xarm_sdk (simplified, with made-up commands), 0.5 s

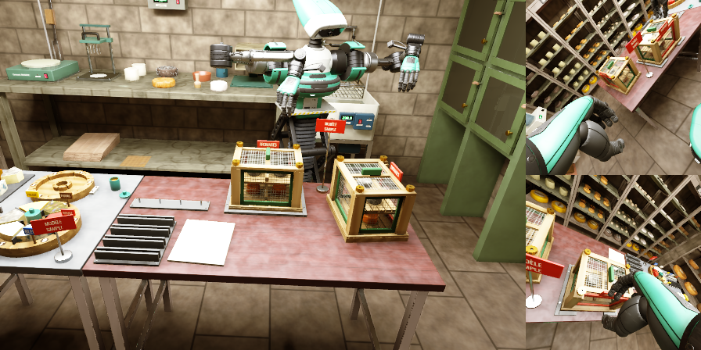R 384 -248 322, 0 0 -100, 73 -68 0, 34, tips 15 22 125, 23 72 125, 6 71 125, -10 40 66, -22 39 60. L 323 307 384, 0 0 -100, -79 61 0, 32, tips 15 -24 124, 21 -70 125, 4 -70 125, -13 -71 122, -28 -73 109. Base. Camera 1677 -761 766, -84 27 -47, 28 96 3
right.set_servo_cartesian([383.6, -248.0, 322.1, -180.0, -0.2, 47.0])
right.set_gripper_position(304)
right.move_thumb(15.2, 22.1, 124.5)
right.move_index(23.4, 71.6, 125.4)
right.move_middle(6.0, 71.3, 125.0)
right.move_ring(-9.9, 39.9, 65.8)
right.move_little(-21.5, 39.1, 59.7)
left.set_servo_cartesian([323.2, 306.5, 383.8, 179.7, -0.1, -127.4])
left.set_gripper_position(280)
left.move_thumb(14.9, -23.6, 124.3)
left.move_index(21.3, -70.2, 125.2)
left.move_middle(4.3, -70.1, 125.5)
left.move_ring(-12.6, -70.7, 121.8)
left.move_little(-27.6, -72.6, 109.2)
base.move(0.0, 0.0, 0.0)

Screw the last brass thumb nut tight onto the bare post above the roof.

finish()
